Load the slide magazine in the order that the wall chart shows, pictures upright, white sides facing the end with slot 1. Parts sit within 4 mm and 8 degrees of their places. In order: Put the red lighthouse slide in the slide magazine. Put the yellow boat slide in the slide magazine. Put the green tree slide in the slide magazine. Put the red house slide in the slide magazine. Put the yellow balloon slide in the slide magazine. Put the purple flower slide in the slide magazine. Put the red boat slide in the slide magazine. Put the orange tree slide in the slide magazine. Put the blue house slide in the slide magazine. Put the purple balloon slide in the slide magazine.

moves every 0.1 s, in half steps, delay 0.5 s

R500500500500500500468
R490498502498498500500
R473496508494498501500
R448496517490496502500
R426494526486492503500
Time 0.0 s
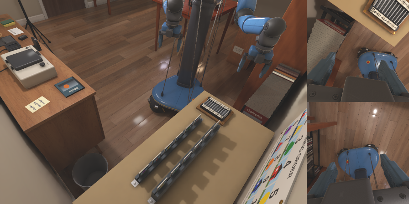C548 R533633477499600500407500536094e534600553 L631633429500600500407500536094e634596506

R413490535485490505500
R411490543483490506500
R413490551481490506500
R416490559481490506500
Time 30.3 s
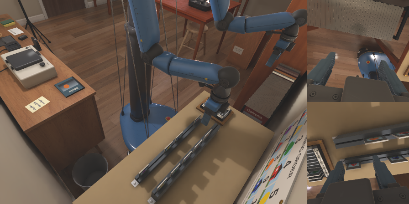C548 R572651366500600501431501427062e509603414 L672633457500600500431500427094e602596490

R492508483
hold
hold
hold
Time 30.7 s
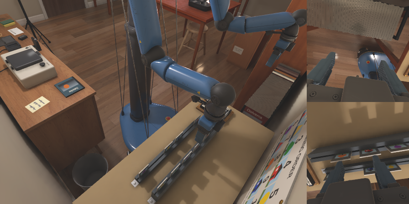C548 R562652346500600501431501427062e510600406 L671633457500600500431500427094e602596490

hold
hold
hold
hold
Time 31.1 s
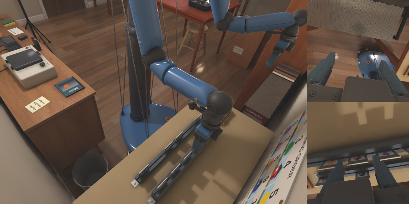C548 R560653340500600500431500427062e510599403 L671633457500600500431500427094e602596490

R500512502
R502524502
R500528502
R500526500500500498500
R500520500
R500512500
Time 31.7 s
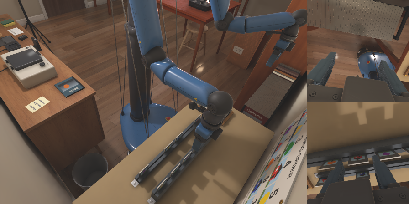C548 R560653340500600500431500427062e510600403 L671633457500600500431500427094e602596490

hold
hold
R500498500500500500485
hold
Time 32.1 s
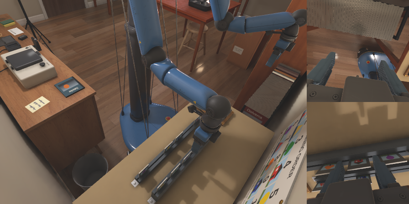C548 R560659341500600500431500427062e510600403 L672633457500600500431500427094e602596490

hold
R498500500
hold
R500500500500500500496
R500500500
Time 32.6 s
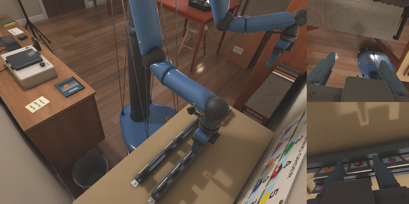C548 R560661341500600500431500427062e510600403 L672633457500600500431500427094e602596490

hold
hold
hold
R500482500
R500464502
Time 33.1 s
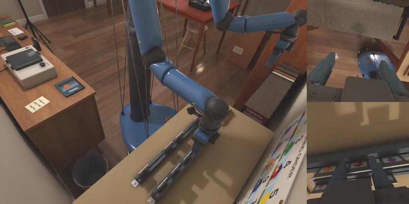C548 R560661341500600500431500427049e510600403 L671633457500600500431500427094e602596490

R501444504
R504434511
R514440528
R524456546
R534474566
R542488583
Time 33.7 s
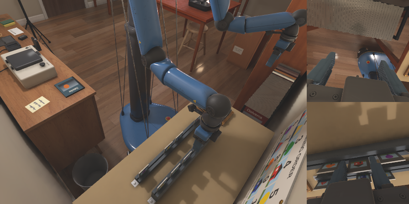C548 R560653341501600500431500427049e510600404 L672633457500600500431500427094e602596490

R546494594
R547498598
R549500598
R549502598
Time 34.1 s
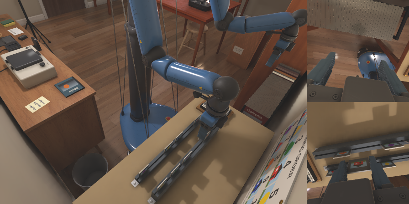C548 R564644348501600500431500427049e511600406 L671633457500600500431500427094e602596490

R549500598
R549500598
R548502594
R545506589
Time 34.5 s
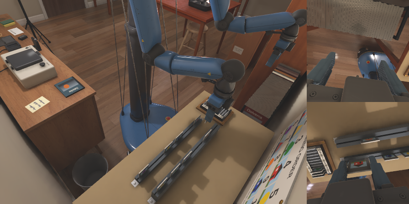C548 R574643369500600499431500427049e511602413 L672633457500600500431500427094e602596490

R538518576
R532530563
R524546544
R516556529
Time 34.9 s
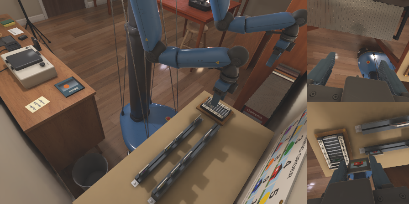C548 R585643390500600499431500427049e512602419 L672633457500600500431500427094e602596490

R508552517500500500500
R502540508
R500522502
hold
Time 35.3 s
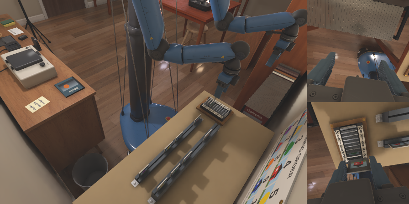C548 R593648406500600500431500427049e516602423 L672633457500600500431500427094e602596490

hold
hold
R500516498
R500532498
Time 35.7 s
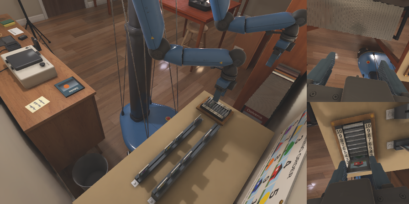C548 R595658409500600500431500427049e516602424 L672633457500600500431500427094e602596490

R500536500
R500532500
R500530500
R498528500
R498524500
